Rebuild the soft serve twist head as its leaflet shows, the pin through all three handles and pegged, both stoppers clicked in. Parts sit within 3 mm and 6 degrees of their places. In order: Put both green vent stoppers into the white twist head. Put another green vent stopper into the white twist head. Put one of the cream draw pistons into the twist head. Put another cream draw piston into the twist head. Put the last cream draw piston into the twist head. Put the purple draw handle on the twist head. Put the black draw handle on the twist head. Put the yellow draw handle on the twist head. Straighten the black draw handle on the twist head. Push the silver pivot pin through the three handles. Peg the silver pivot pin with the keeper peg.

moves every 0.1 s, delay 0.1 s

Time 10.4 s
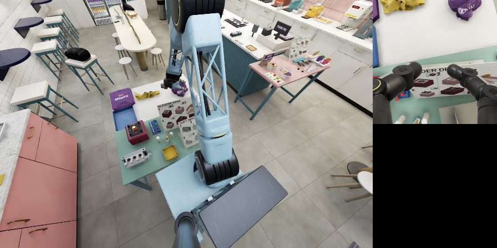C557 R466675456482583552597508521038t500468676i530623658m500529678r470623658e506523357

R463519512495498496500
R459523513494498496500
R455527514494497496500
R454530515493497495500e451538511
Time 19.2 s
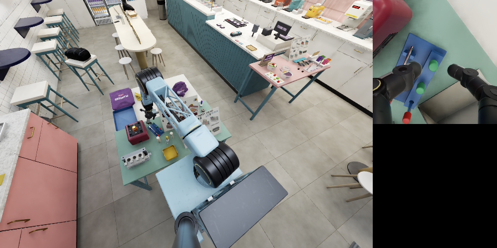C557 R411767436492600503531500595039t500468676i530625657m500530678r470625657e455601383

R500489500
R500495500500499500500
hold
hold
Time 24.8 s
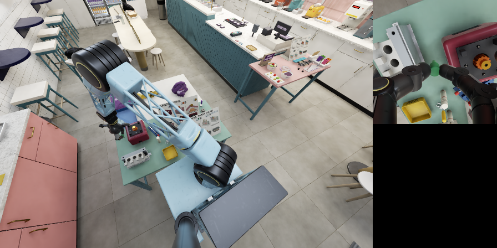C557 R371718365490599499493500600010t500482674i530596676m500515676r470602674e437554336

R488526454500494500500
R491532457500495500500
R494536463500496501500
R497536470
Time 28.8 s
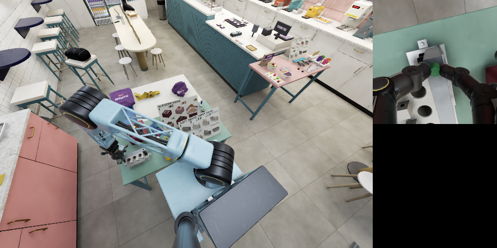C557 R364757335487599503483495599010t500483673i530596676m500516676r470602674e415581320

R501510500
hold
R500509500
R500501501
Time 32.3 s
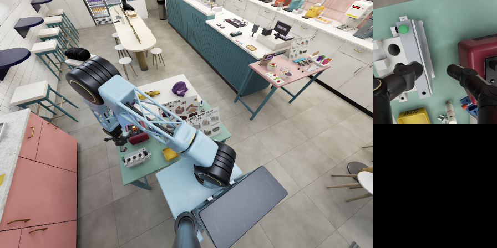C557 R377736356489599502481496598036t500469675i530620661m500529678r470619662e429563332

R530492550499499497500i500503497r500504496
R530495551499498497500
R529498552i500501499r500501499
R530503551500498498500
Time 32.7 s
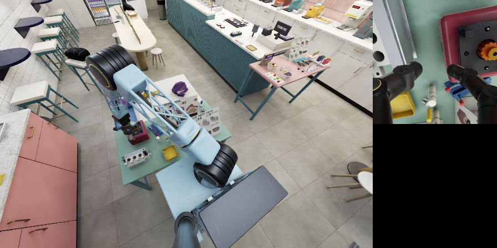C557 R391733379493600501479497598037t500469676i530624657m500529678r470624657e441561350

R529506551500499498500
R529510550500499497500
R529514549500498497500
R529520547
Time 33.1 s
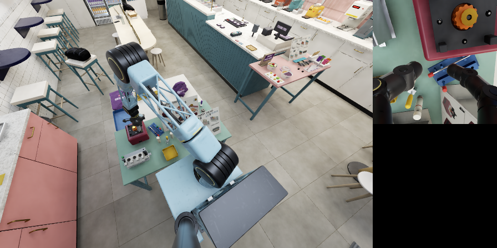C557 R403737399497600501476499597037t500469676i530624657m500529678r470625657e449566363

R527524546500499498500e519527535
R526530543499499498500e516533533
R523535540500498498500e512537529
R519539532500499499500e507539524
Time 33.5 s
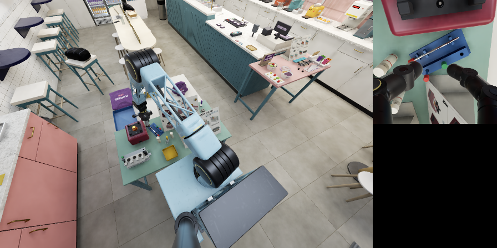C557 R412746415499600499475500597037t500469676i530624657m500529678r470625657e454575373

R515539525e504538519
R511534517501500500500e501532513
R507527511e501526510
R502514505e500514505
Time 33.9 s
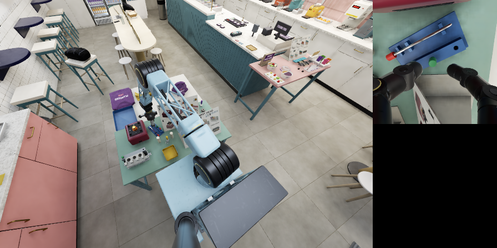C557 R418761424500600499474501597037t500469676i530624657m500529678r470625657e457590382

R501505501e499505501
hold
hold
hold
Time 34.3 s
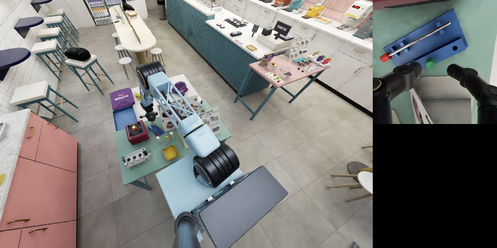C557 R419764425500600500474500597037t500469676i530624657m500529678r470625657e457593383

R507507499t500503500m500496500
R513515497t500502500m500496499
R513522497t500512497i500497503m500481494r500495504
R508523498t500502500i500501500m500498500r500501500
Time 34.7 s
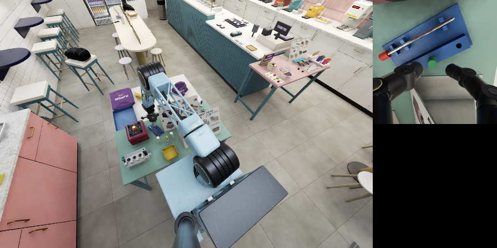C557 R422767425500600500474500597032t500471676i530624657m500526678r470624657e458595384

R504521499t500504499i500500501m500495499r500500501
R502516500t500498502i500501499m500507503r500502498
R501508500
Ri500501499r500501499
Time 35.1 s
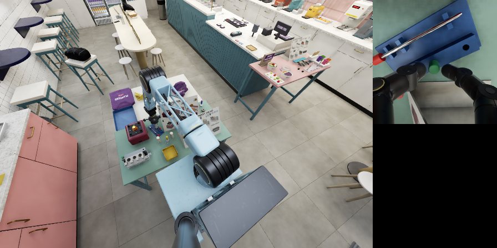C557 R423775424500600500474500597024t500474675i530623659m500521677r470623659e458602385

Ri500504496r500505496
R500500500r500505496
hold
Rt500505500i500503497m500497500
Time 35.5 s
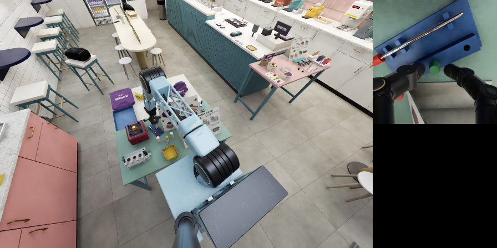C557 R423775424500600500474500597028t500473676i530622659m500524678r470625657e457602385

Rt500508499m500493500
Rt500506500i500503497m500490500r500501499
Rt500506500m500495500
Rt500505500m500495500
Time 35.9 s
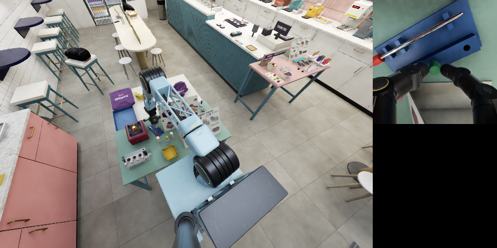C557 R423775424500600500474500597015t500479676i530621660m500517678r470623658e457602385

Rt500506497i500503497m500491496r500501499
Rt500517492i500499500m500473487r500498502
Rt500526487i500496503m500459476r500494505
Rt500526487i500494505m500460476r500491507
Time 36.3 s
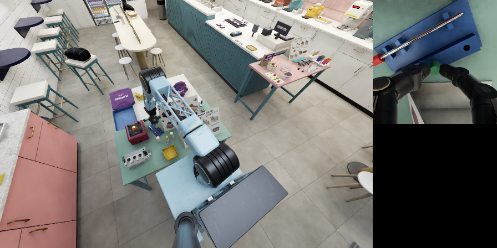C557 R423775424500600500474500597011t500482675i530618663m500516678r470622660e457602385

Rt500527486i500495504m500458474r500491507
Ri500496503m500458474r500494505
Rt500527486m500457474r500497502
Rt500528486i500497502m500457473
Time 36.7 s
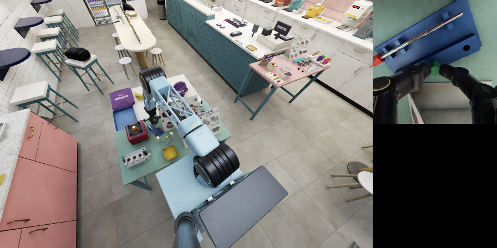C557 R423775424500600500474500597010t500482675i530610669m500516677r470609670e457602385

R500499500m500456473r500498501
R500495500r500497502
R500490500i500499501r500497502
R500484500i500498501r500496502
R500479499i500499500r500499501
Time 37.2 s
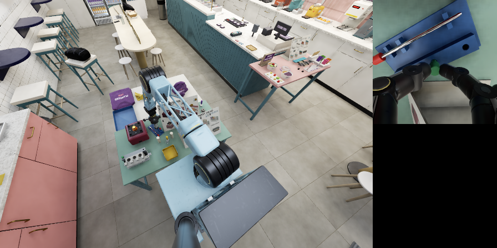C557 R423774424500600500474500597010t500482675i530609670m500516677r470607671e458601385

R497473496r500499500
R493467491499499500500r500499501
R487460483499498500500r500502499
R484456475500497499500
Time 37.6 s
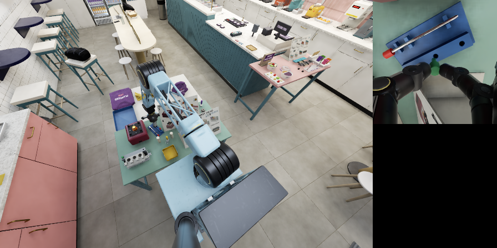C557 R421761422500600500473500596010t500482675i530602674m500516677r470602674e458587381

R482456466500497499500
R482460460500497499500
R483465456499496500500
R484469453499496500500
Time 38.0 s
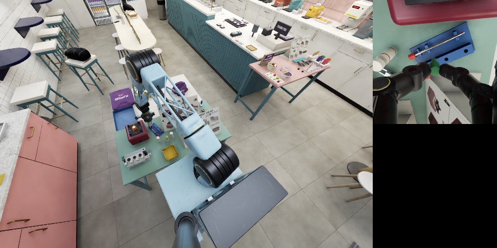C557 R414744408500600501469499595010t500482675i530602674m500516677r470606672e453570370

R485474449499496499500
R485479446499497499500
R486486444499497499500
R488493443500497500500
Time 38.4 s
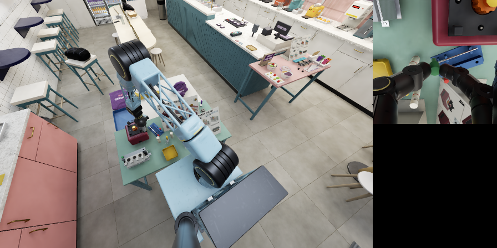C557 R408734387500600500465500593010t500482675i530602674m500516677r470606672e447559356

R490503443500496500500
R492512444499496500500
R496523452499497499500
R499529462499497500500
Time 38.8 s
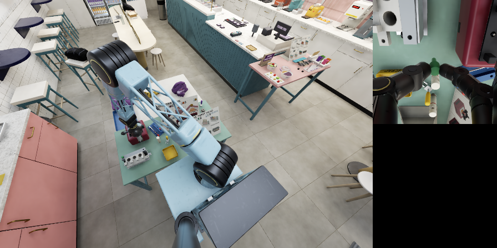C557 R404735368500600500460500592010t500482675i530602674m500516677r470606672e441558346

R502530473
R503524483
R503514493
R501505498
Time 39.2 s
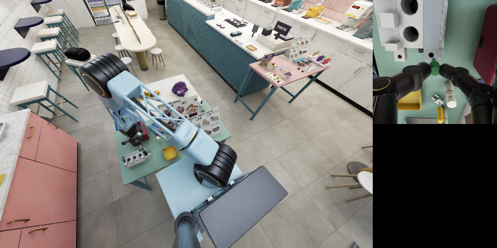C557 R404747355500600499458501591010t500482675i530602674m500516677r470606672e432567341

hold
hold
hold
R501501499502500501500
R501502497504500503500
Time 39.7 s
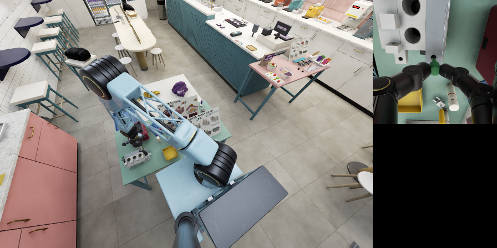C557 R404748355500600499458501591010t500482675i530602674m500516677r470606672e432567341

R501502495505500503500
R501502497503500502500
R500503499
R501505501
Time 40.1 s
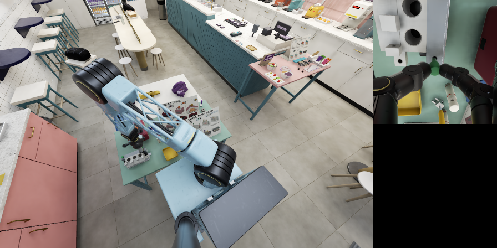C557 R405749354497600504458495591010t500482675i530602674m500516677r470606672e429566337

R500506500
R500506500
R500506500
R500506500
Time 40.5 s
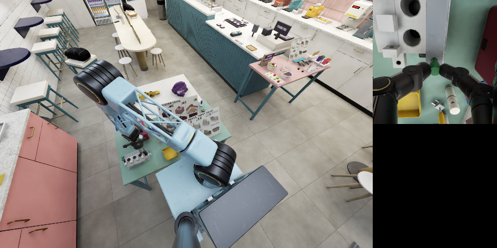C557 R405751354497600504458495591010t500482675i530602674m500516677r470606672e428569337

R500506500
R500506500
R500506500
R500506500
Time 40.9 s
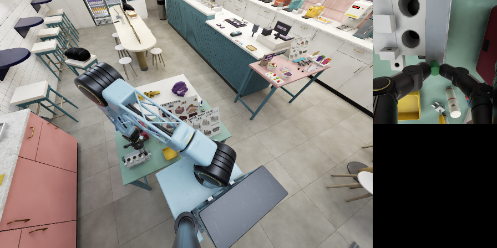C557 R405754354497600504458495591010t500482675i530602674m500516677r470606672e427572337

R500505500
R501505500
R501506500
R501506500
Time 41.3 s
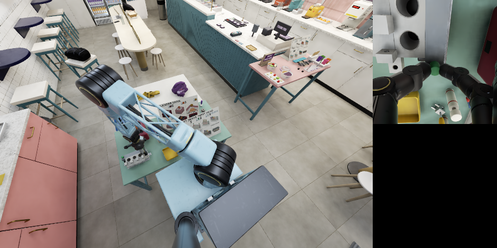C557 R405756354497600504458495591010t500482675i530602674m500516677r470606672e426573338

R501507500
R500508500
R500509500
R501510500
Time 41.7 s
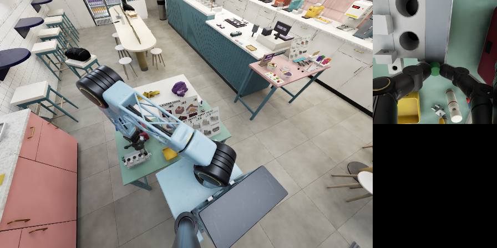C557 R404756354496600504458494591010t500483674i530602674m500516677r470606672e426574338

hold
R500501500
hold
hold
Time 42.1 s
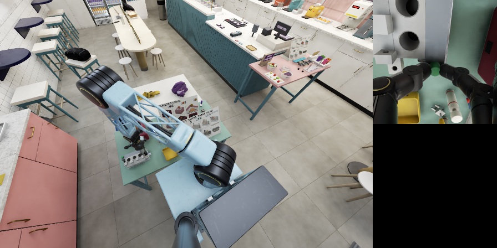C557 R404756354496600505458494591010t500483675i530602674m500516677r470606672e426574338

R500501500
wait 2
R500499500
R500497500
R500497500
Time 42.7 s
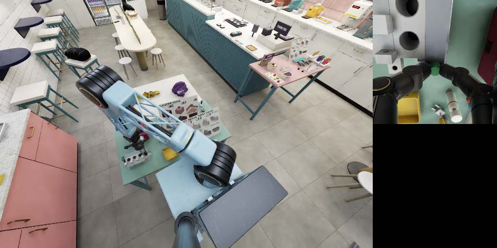C557 R405756354497600504458495591010t500482675i530602674m500516677r470606672e426573337

hold
hold
R501500500
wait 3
R500498500t500518492i500504498m500472486r500501499
R500497499t500503499i500501500m500495498r500501500
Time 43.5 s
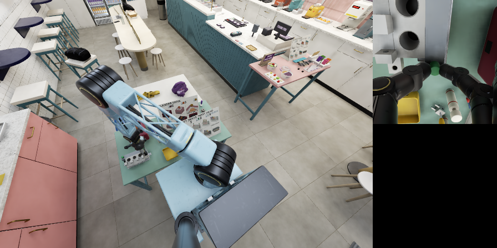C557 R405756354497600504458495591010t500482675i530602674m500516677r470606672e427573338

Rt500499500m500500501
R500495500m500500499r500501499
R501487500t500499499m500500499
R502478502r500499501
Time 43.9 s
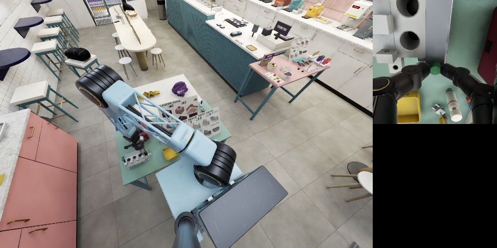C557 R405755354497600504458495591015t500480675i530601675m500518678r470606672e427571337

R508474509501503501500t500496500i500507496m500504500r500504498
R516476516501507503500t500491501i500513492m500508501r500511492
R520483520500511505500t500488501i500517488m500511501r500513490
R520491521499515506500t500487501i500511492m500512500r500510493
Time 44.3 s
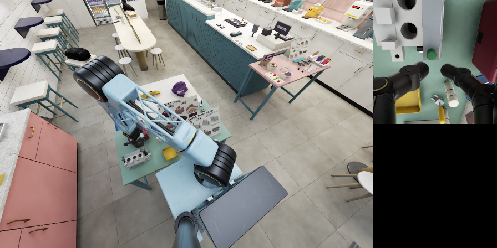C557 R408746357495600506462493592020t500477675i530605672m500521678r470609670e432564338

R520497521499517507500t500489501i500512490m500510500r500508494
R519499520500517507500t500493500i500509492m500507500
R519500520499517507500r500506494
R520501520499517508500i500504496r500506495
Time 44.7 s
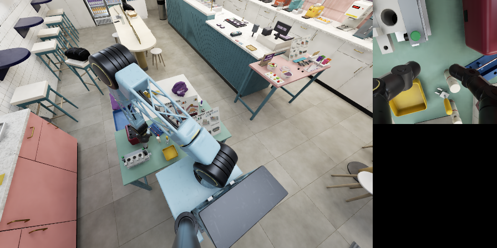C557 R416744365487599507484491598045t500465676i530620661m500533678r470619662e441561349

R520503520498517508500
R520505520498517508500
R519506519498516508500r500504496
R519507519497516508500i500501500
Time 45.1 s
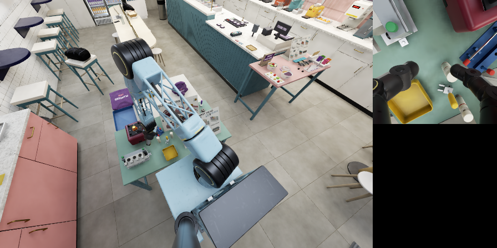C557 R423745373479597509509492599048t500463676i530624657m500534678r470622659e453562364

R519509520497516508500
R519511520497515508500r500504496
R517514517498510506500
R513514513
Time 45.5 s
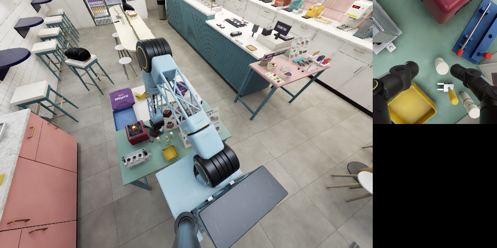C557 R430748380471595512531498595048t500463676i530625656m500534678r470622660e469568380

R507510507
hold
R500500500r500504496
hold
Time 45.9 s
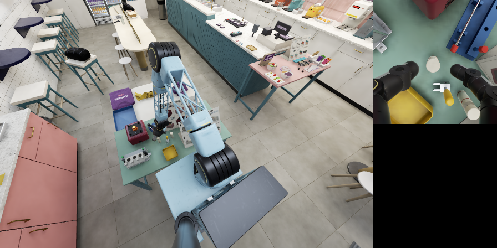C557 R434752384469594512535500594048t500463676i530625657m500534678r470622659e476573386

hold
R500509499t500503500m500496500r500503497
R499518498t500505500m500495500e493517504
R500524499t500501500m500499500e492523506
